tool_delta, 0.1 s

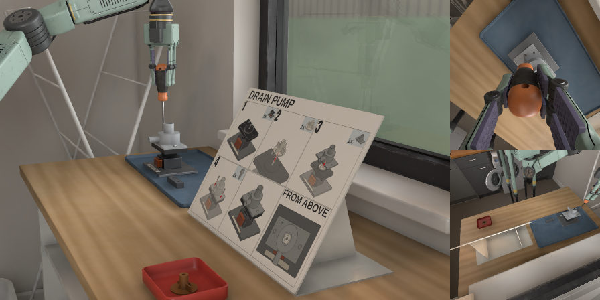R -172 152 1567, 0 100 0, 97 0 -26, 31. Base. Camera 403, 0 22 98, 100 0 0

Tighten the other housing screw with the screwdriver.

R499499499500500440469
